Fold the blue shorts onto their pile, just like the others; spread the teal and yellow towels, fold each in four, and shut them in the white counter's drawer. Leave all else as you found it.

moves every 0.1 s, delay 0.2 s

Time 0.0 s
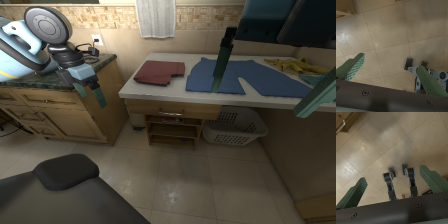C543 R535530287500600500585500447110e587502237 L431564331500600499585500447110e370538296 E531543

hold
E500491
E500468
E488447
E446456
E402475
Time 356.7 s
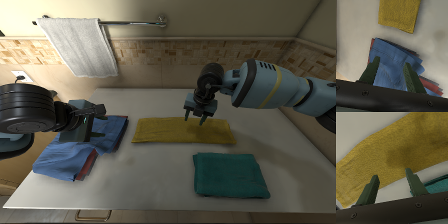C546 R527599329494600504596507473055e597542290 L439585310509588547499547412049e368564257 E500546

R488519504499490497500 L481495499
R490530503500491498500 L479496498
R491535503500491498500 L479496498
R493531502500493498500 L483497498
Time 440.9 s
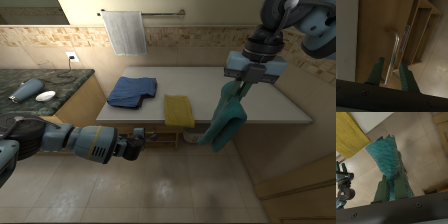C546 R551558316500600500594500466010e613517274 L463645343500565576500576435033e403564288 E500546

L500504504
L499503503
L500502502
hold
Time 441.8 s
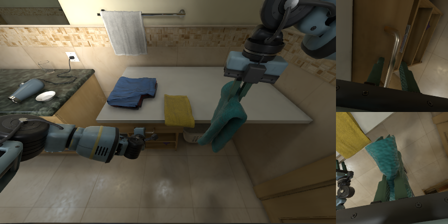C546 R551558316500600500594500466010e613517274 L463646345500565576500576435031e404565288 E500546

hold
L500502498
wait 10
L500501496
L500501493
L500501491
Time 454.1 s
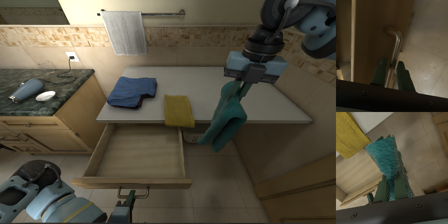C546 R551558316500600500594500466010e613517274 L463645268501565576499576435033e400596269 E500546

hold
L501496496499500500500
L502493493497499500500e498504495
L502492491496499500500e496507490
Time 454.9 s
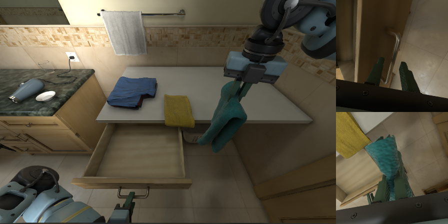C546 R551558316500600500594500466010e613517274 L464642265500568573500573432033e399599266 E500546

L500500500
R500499500 L500500500
R500494500e500507504 L500495500e489503483
R500486500e499511508 L500487501e479502464
R500478499501500500500e498507508 L499480501e478497456
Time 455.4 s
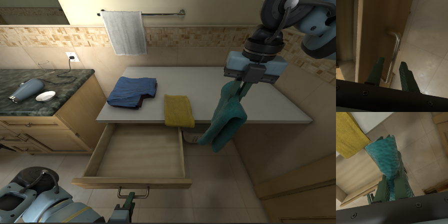C546 R551558316500600500594500466010e613519275 L464641265500568573500573432033e397600263 E500546

R500473499e495500507 L499475501501500500500e482493456
R500473500e494495505 L499474500e487490460
R500477500e494492503 L500477500e491487466
R500480500e496490501 L500480500e494485470
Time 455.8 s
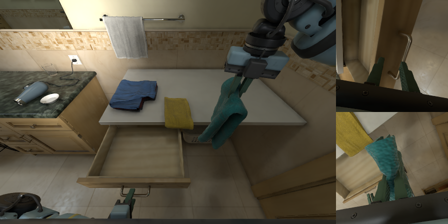C546 R551556319500600501594500466010e612528281 L464640268500568574500574432033e390607248 E500546

R500481500e495490501 L500481500e495485468
R500483500e495492500 L500483499e496485464
R500489501e495494499 L499488498499500500500e497484461
R500499501499501500500e496502500 L499497497e499493465
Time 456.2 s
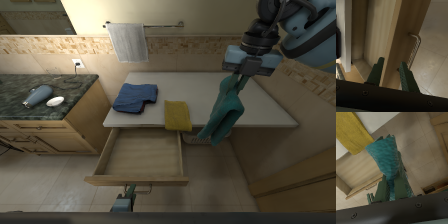C546 R551557323500600501594500466010e610535285 L464641273500567574500574433033e388611237 E500546

Le500500479
hold
hold
L500499500500500500500
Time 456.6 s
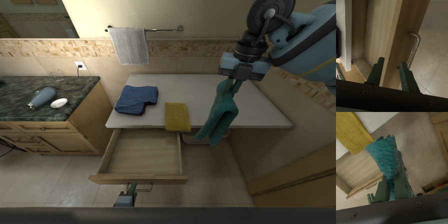C546 R551562325500600500594500465010e609539287 L464645274500568573500573432033e387613230 E500546

hold
hold
R502502500500504499500 L504497503499500500531
R504506499500508499500e507498495 L509494507
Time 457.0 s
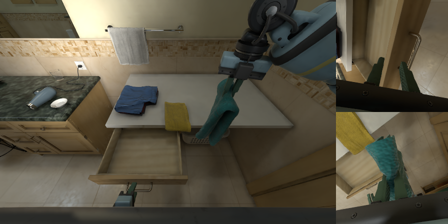C546 R551561325500600500594500465010e609539287 L464645274500568573500573432033e387613230 E500546

R507510499500513500500e511496492 L513492512498500500500
R509511499500516500500e513495490 L517490515497500500500
R509512499500518500500e512493490 L520490517497500500500
R508512498501518500500e512491489 L521490518498500500500
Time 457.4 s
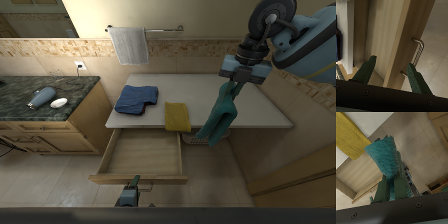C546 R553565325501600500586499450010e613538284 L469641278500570571500571430064e394616234 E500546

R508512498501516501500e512493489 L522490519
R508511498502514502500e511498490 L524489520501500500500
R508512499502514502500 L526490521503500500500
R507510499502514501500 L527489521503500500500
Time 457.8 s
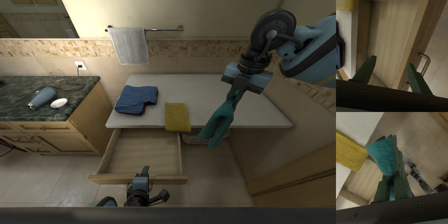C546 R557571324500600501572501430010e618535280 L479637287500571570500570429064e406620242 E500546

R507511498502514501500 L528490522503500500500
R507510498503513502500 L529490523503500500500
R507510498502513502500 L528491523503500500500
R506510498502514502500 L526492524503500500500
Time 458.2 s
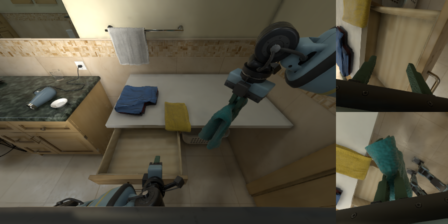C546 R560576323498600505556505417010e622538276 L491633297500568573500573432064e420622250 E500546

R506510498503514502500 L523494526503500500500
R505510498503513502500 L521496526503500500500
R505510499502512501500 L518498527503500500500
R505509499502512501500 L516500528504501500500e512494515
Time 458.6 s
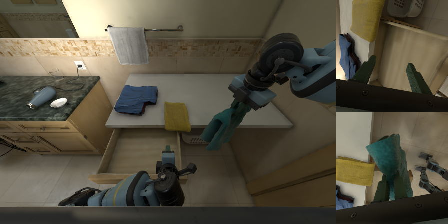C546 R563581323497599510538510408010e626541273 L502630308499565576500576435064e431620256 E500546

R505509499503511501500 L514502529505501499500e509493515
R505509499504511501500 L513503530506500499500
R504508499504511500500 L512505532506500500500
R504509498503511500500 L511507533505500500500
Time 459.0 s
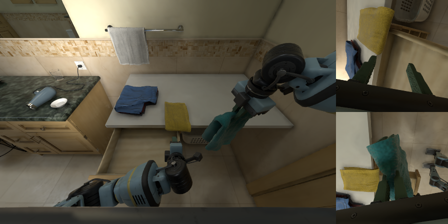C546 R565584322497599515522515403010e628543270 L508631321499559581500581441064e436617262 E500546

R503509498503510501500 L509509534505500500500
R503508499503510501500 L507510534505501500500
R503506499502508501500 L505509527504501500500
R502504500502506500500e501498498 L503507520503500500500
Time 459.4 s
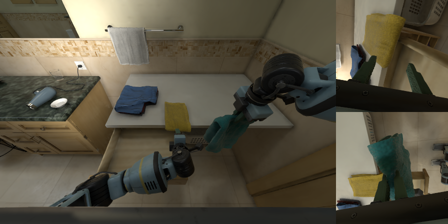C546 R566588321500598519506519402010e630544268 L513635336499553585500585447064e440614266 E500546

R501502500501504500500 L502504510
hold
hold
hold
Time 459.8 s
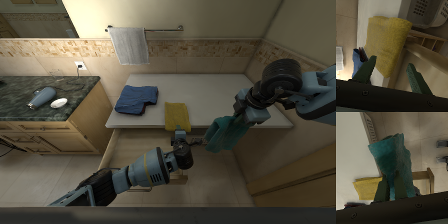C546 R567590321500598521500521402010e630544267 L514637341499550586500586450064e442613268 E500546

hold
hold
hold
hold
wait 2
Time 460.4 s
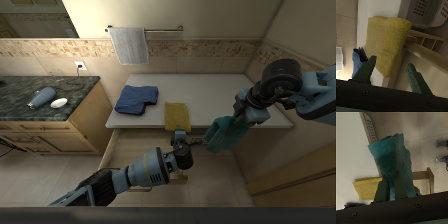C546 R567590321500598521500521402010e630544267 L514637341499550586500586450064e442613268 E500546

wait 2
L500502504
L500505509
L500508514
L500510518501501499500
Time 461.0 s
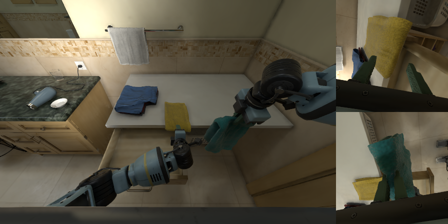C546 R567590321500598521500521402010e630544267 L514638343499550586500586450064e442613268 E500546

L500511520
L499511519
L500508515
L500506510
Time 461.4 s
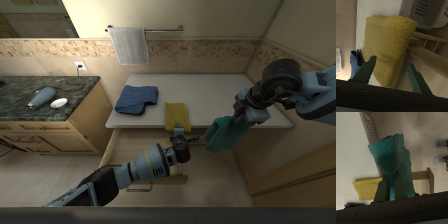C546 R567590321501598521500521402010e630544267 L513643351500550587500587450064e444611270 E500546

L500503505
hold
hold
hold
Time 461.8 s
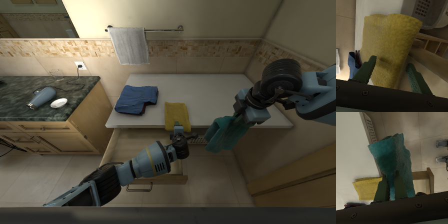C546 R567590321500598521500521402010e630544267 L513644354500549587500587451064e446610271 E500546

L500500500500500500487
L500499500500500500474
hold
L500499500500500500484
L500499500
